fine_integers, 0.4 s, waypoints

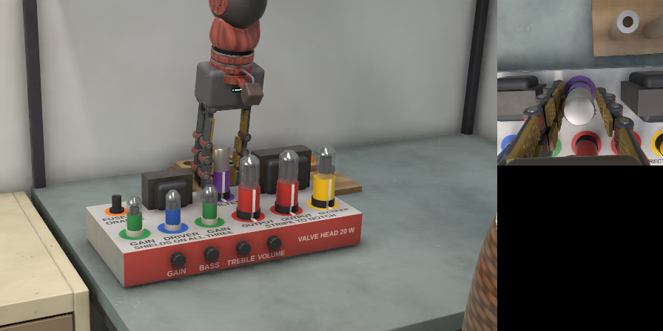R 668 172 95, 15 0 -99, -1 -100 -1, 43. Base. Camera -405 690 505, 84 -44 -32, -46 -89 3
66827,17215,9499,-31269,101,-2432,4285,0,0,0

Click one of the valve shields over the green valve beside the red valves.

67264,16753,17989,-31239,77,-2387,4285,8,23,1
